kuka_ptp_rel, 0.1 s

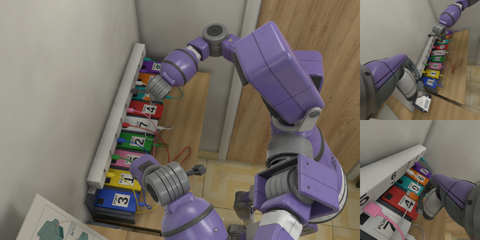R joints 100 41 -91 102 56 -110 145, 508 -233 1001, 13 4 -99, 9 -100 -3, 0, tips 17 38 107, 19 52 108, 6 45 63, -10 42 56. L joints 139 74 -85 115 113 -80 2, 391 234 1265, 0 0 -100, -71 70 0, 5, tips 17 -32 106, 18 -62 108, 6 -43 74, -10 -41 66. Torso joints 490. Base. Camera 256 595 2078, 10 -57 -82, -98 -17 0

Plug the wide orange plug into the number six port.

R: PTP_REL {A1 -0.18, A2 -1.78, A3 0.41, A4 -3.51, A5 0.27, A6 -0.37, A7 0.62}
R: GRIP(0.4)
